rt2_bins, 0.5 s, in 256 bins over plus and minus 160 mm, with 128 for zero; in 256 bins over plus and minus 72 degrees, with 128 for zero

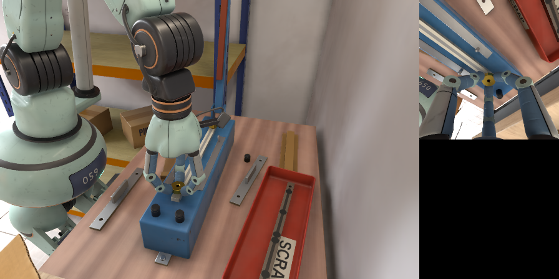R 388 -142 105, 0 0 -100, 25 -97 0, 19, tips 0 -18 146, 14 9 146, -16 8 146. Base. Camera 570 -490 453, -28 79 -54, 94 33 1

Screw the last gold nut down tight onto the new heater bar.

0 128 129 128 128 127 28 246 128 128 128 129 128 129 128 129 129 128 128 128
